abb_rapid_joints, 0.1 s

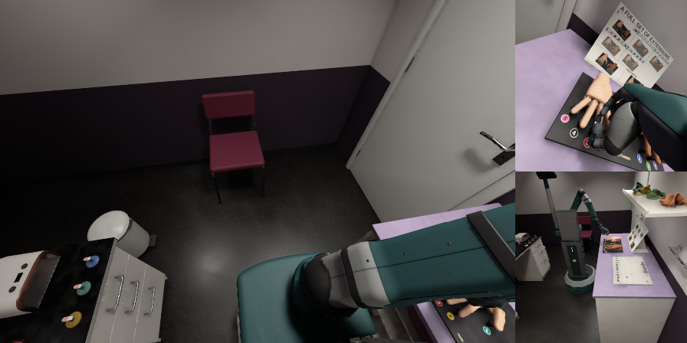R joints 99 25 135 -18 5, 9 -450 84, 4 -3 -100, -21 -98 2, 9, tips 17 29 106, 18 62 108, 6 44 69. Torso joints 656. Base. Head -9 52. Camera 14 162 781, 61 -9 -78, -15 -99 0
MoveAbsJ [98.7,25.3,134.9,-18.2,4.6], vmax, fine, tool0;
g_MoveTo 9.0;
Set_thumb [17.3,28.8,106.4];
Set_index [17.8,62.0,108.3];
Set_middle [6.3,43.6,69.3];
Set_torso [656.0];
Set_base [0.0,0.0,0.0];
Set_head [-8.6,51.7];

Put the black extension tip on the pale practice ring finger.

MoveAbsJ [98.8,29.0,134.6,-21.7,3.8], vmax, fine, tool0;
g_MoveTo 7.0;
Set_thumb [17.3,29.7,105.8];
Set_index [17.8,59.7,107.4];
Set_head [-8.5,51.6];
